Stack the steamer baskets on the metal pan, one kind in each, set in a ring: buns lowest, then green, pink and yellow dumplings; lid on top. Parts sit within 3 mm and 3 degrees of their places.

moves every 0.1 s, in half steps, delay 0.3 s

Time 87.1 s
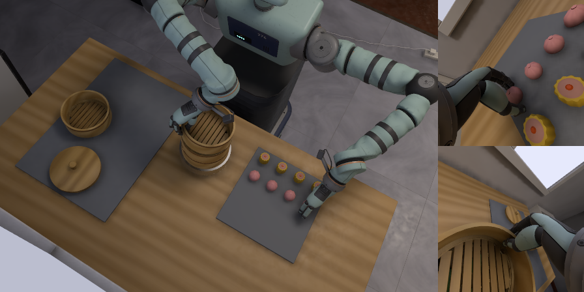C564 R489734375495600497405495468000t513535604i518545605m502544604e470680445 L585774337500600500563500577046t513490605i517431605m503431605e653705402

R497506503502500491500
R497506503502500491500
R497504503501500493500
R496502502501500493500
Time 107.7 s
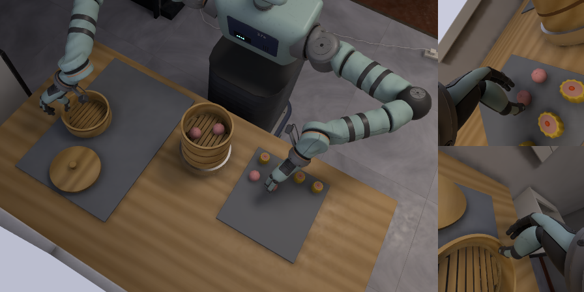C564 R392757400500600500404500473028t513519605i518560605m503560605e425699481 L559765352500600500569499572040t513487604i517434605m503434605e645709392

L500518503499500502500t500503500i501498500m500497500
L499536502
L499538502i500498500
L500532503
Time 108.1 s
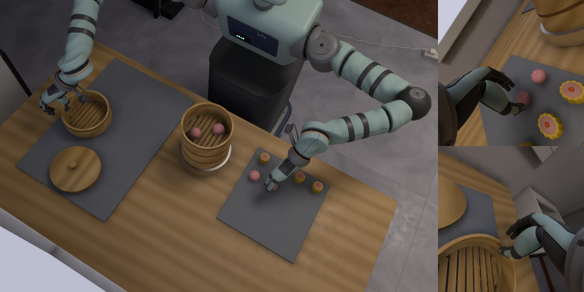C564 R392756400500600500404500473028t513519605i518560605m503560605e425699481 L559765352500600500569500572040t513487604i517434605m503434605e645709392

L500516503
hold
hold
Lt500497500i500503500m500502500
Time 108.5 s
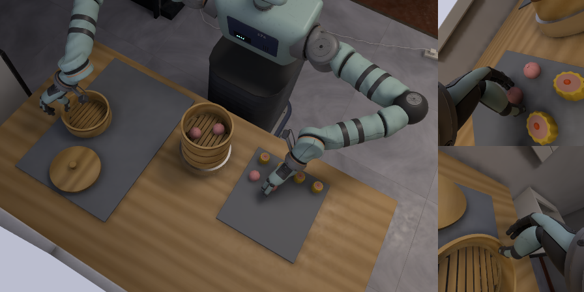C564 R392757400500600500404500473028t513519605i518560605m503560605e425699481 L558774352500600500569500572045t513489604i518432605m503431605e644712391

L502498501t500491500i500508500m500508500
Lt500488500i500512500m500512500
Lt500495500i500505500m500506500
Lt500497500i500502500m500499500
Lt501493499i500504499m500499500
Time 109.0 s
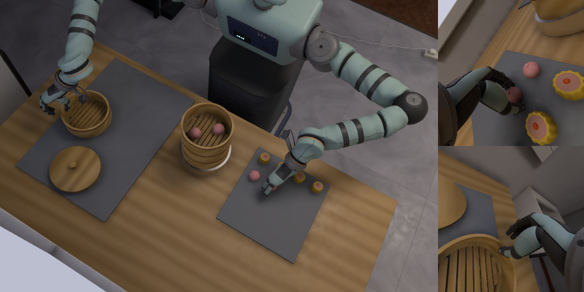C564 R392757400500600500404500473028t513519605i518560605m503560605e425699481 L558774352500600500569500572035t513485604i517437605m503436605e644713391

L500492503t501490498i500505499m500501499
L500472503t501491498
L499446502500502500500t501490498i500508498m500504499
L491418508500506500500i500509498
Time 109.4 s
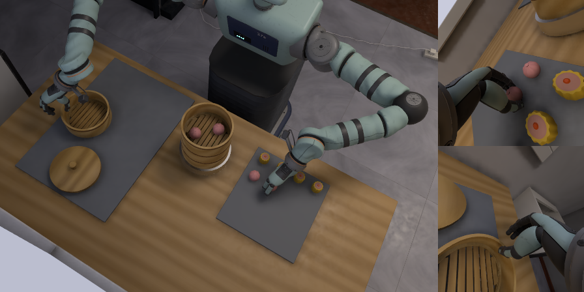C564 R392757400500600500404500473028t513519605i518560605m503560605e425699481 L558774352500600500569500572029t513481604i518440605m503439605e644713391

L483402515500510500500
L471398523500516500500t500491498
L460400530500522500500
L448408535500524500500
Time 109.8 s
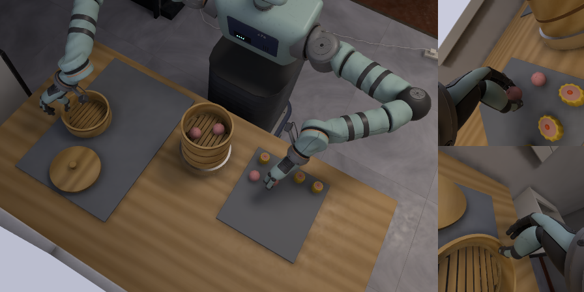C564 R392756400500600500404500473028t513519605i518560605m503560605e425699481 L557760353500600500571500570026t513479604i518441605m503441604e645709392

L442416540500522500500e448486466
L434424547500522500500
L429430550500524500500
L423440554500524500500t502491498m500502500
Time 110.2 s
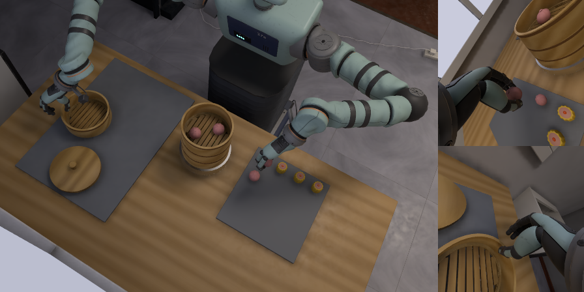C564 R392757400500600500404500473028t513519605i518560605m503560605e425699481 L547740360500600500582500558024t512478604i518442605m503441604e640706389

L419448555500522500500
L417458559499522502500
L414468559500522503500
L413484560502522501500
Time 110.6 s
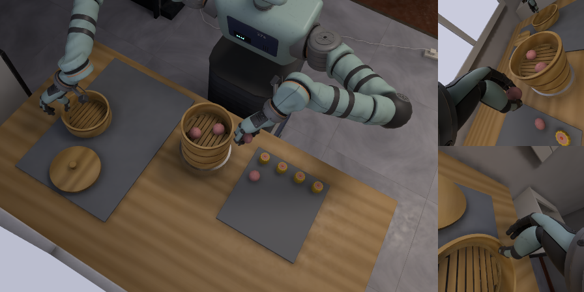C564 R392757400500600500404500473028t513519605i518560605m503560605e425699481 L531726370501600500591500542023t513478604i518442605m503442605e626702381

L417502559500520500500
L434530547499512502500
L456552532500506503500
L483552515
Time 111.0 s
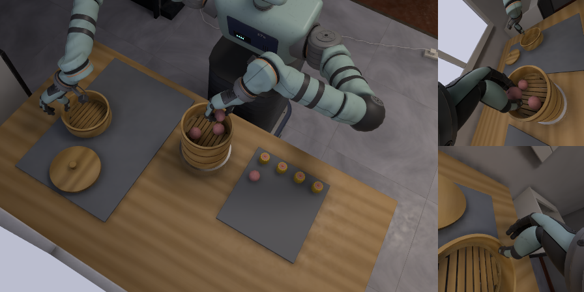C564 R392757400500600500404500473028t513519605i518560605m503560605e425699481 L511721383501600500596499527023t513478604i518442605m503442605e606699376

L499538504
L504520501
hold
L502498501
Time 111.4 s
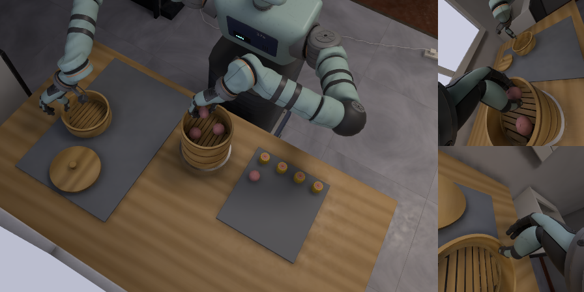C564 R392757400500600500404500473028t513519605i518560605m503560605e425699481 L503731389501600500597499522023t513478604i518442605m503442605e595703374

hold
L502500501
L504518501
L506536499
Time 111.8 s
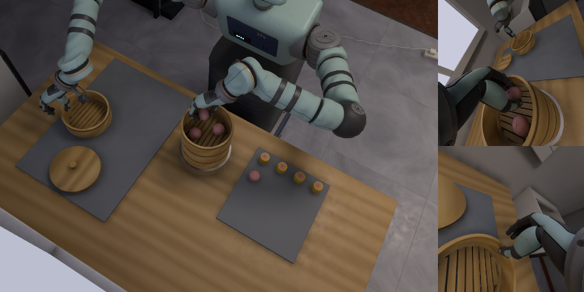C564 R392757400500600500404500473028t513519605i518560605m503560605e425699481 L503733389500600500597500523023t513478604i518442605m503442605e596704373

L504538501
L503532500
L502516501
hold
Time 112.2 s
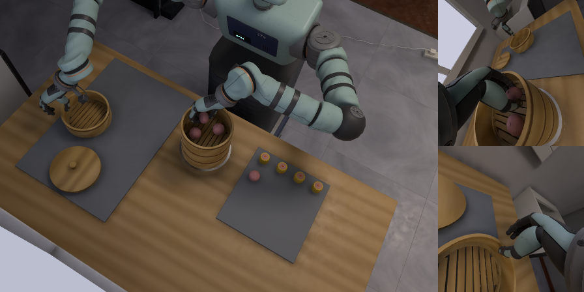C564 R392757400500600500404500473028t513519605i518560605m503560605e425699481 L503739388500600500597500523023t513478604i518442605m503442605e596707373

hold
hold
hold
hold
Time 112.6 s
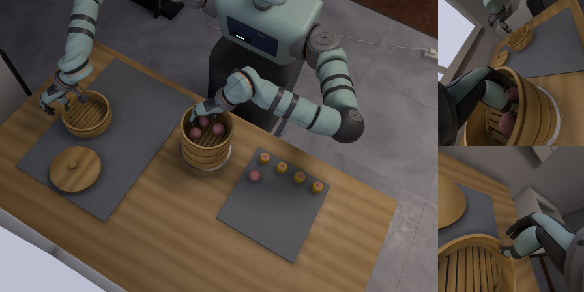C564 R392757400500600500404500473028t513519605i518560605m503560605e425699481 L503742388500600500597500523023t513478604i518442605m503442605e596709372

L504498501
Li499508498m501503499
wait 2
Lt500495499i500503499m500501500
Lt499500500i501500500m499500500
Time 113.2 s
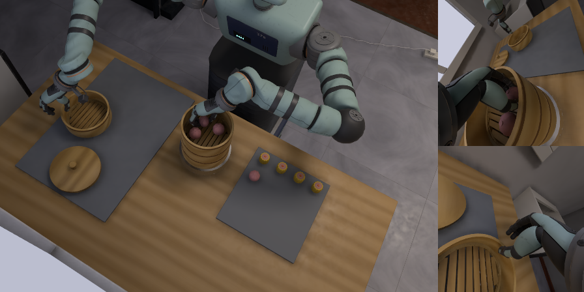C564 R392757400500600500404500473028t513519605i518560605m503560605e425699481 L504742388500600500597500523023t513478604i518442605m504442605e597709372

Lt500501500i500499500m499499500
Lt500502500i500498500m500498500
Lt500502500i500498500m500497500
Lt500503500i500497500m500497500
Lt500507500i500494500m500495500
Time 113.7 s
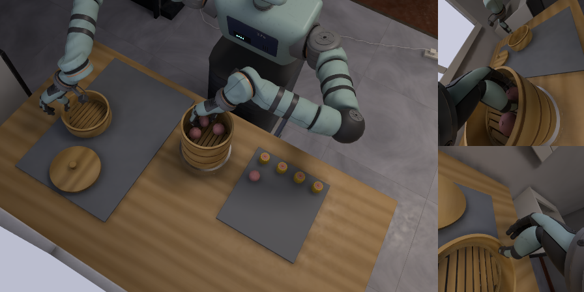C564 R392757400500600500404500473028t513519605i518560605m503560605e425699481 L504742388500600500597500523025t513479604i518441605m503442605e597709372

Lt500508500i500493500
Lt500505500i500496500
Lm500498500
L502484501
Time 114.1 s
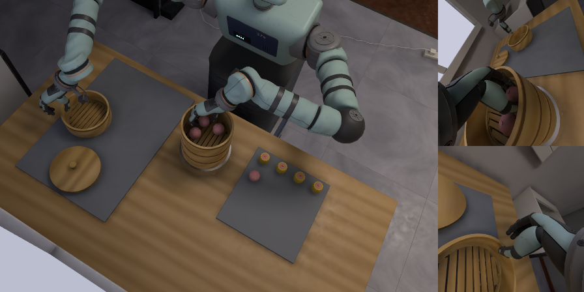C564 R392757400500600500404500473028t513519605i518560605m503560605e425699481 L504742388500600500597500523035t513484604i518436605m503437605e597709372

L502464501
L503444503i500501500
L504432501
L519432489
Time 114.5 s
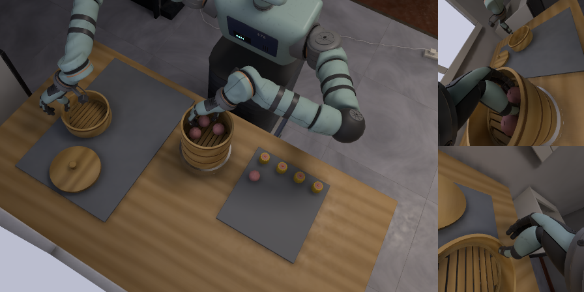C564 R392757400500600500404500473028t513519605i518560605m503560605e425699481 L504740388500600500597500523041t513487604i518434605m503434605e597709372

L543444473500494500500
L565460458500488500500
L580474446500482500500
L584490444500476500500
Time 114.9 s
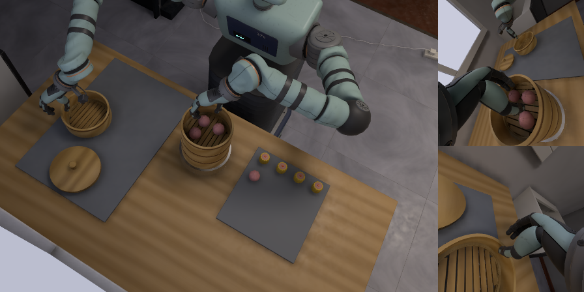C564 R392757400500600500404500473028t513519605i518560605m503560605e425699481 L506727387500600500597500523041t513487604i518434605m503434605e598702374

L584508444500474500500
L580526446498474499500
L574544449498474499500
L565562455501474498500
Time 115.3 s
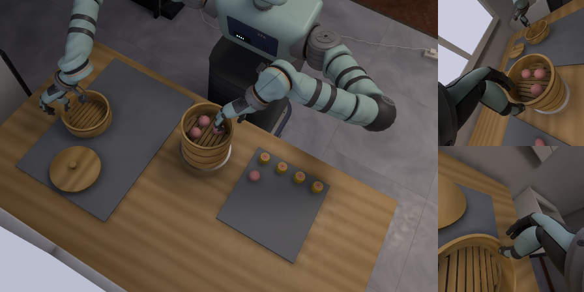C564 R392757400500600500404500473028t513519605i518560605m503560605e425699481 L523723375499600500593501538040t513487604i518434605m503434605e614700377

L555574464501474498500
L543584473498474499500
L531592481498474499500
L520592488500478500500
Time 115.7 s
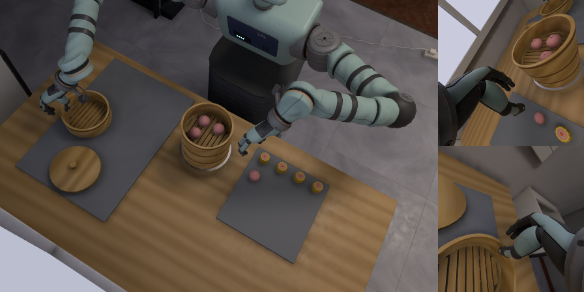C564 R392756400500600500404500473028t513519605i518560605m503560605e425699481 L538735364500600500583500555040t513487604i518434605m503434605e630704382

L512584494500484500500
L507570498500490500500
L503548500
L502526501500498500500
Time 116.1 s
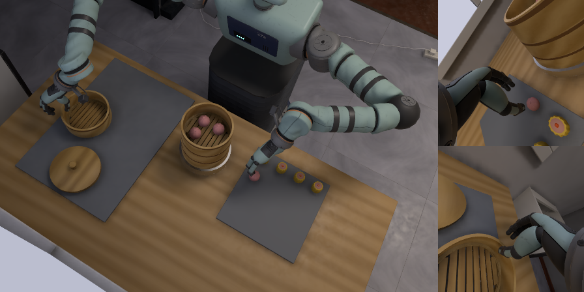C564 R392757400500600500404500473028t513519605i518560605m503560605e425699481 L544755360500600500572500569040t513487604i518434605m503434605e636709385

L500508503
hold
hold
hold
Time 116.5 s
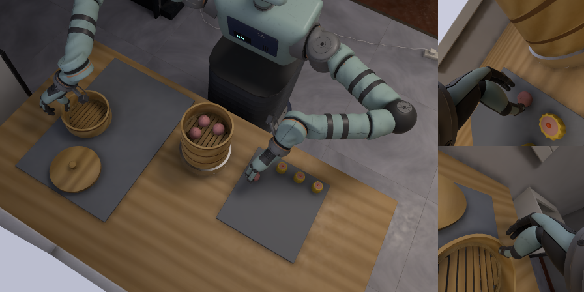C564 R392757400500600500404500473028t513519605i518560605m503560605e425699481 L545765359500600500570500572040t513487604i518434605m503434605e636714384

hold
L500516503t500503500i500497500m500497500
L501536506
L502538504498500499500e491514492
L500530503
L500514503
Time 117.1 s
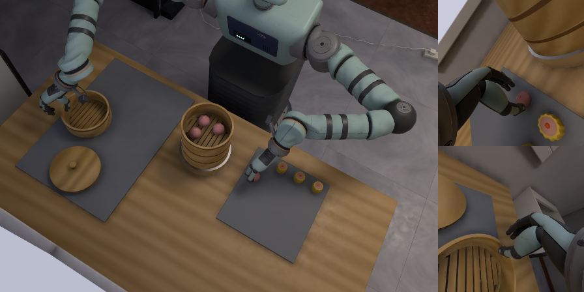C564 R392756400500600500404500473028t513519605i518560605m503560605e425699481 L545767359500600500570500572041t513488604i518434605m503434605e636715384

L502502501
hold
hold
Lt500496500i500503500m500502500
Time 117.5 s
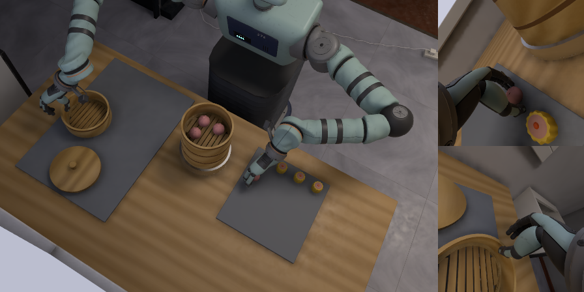C564 R392757400500600500404500473028t513519605i518560605m503560605e425700481 L545774360500600500570500572046t513490604i518432605m503431605e635717383

Lt500491500i500509500m500508500
Lt500488500i500512500m500511500
Lt500493500i500507500
Li500501500m500499500
Lt501494499i500503499m500498500
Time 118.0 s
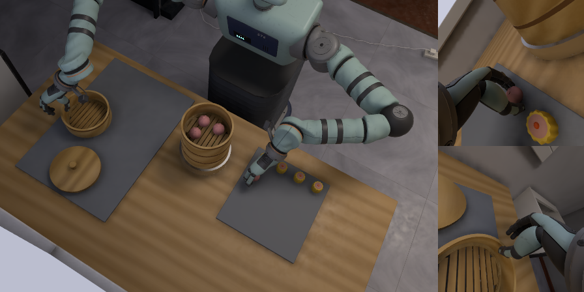C564 R392757400500600500404500473028t513519605i518560605m503560605e425700481 L545774360500600500570500572036t513485604i518437605m503436605e635717383

L500494503t501491498i499505499m500499499
L500476503
L500454503t501491498i499508498m500503499
L497428503500506500500
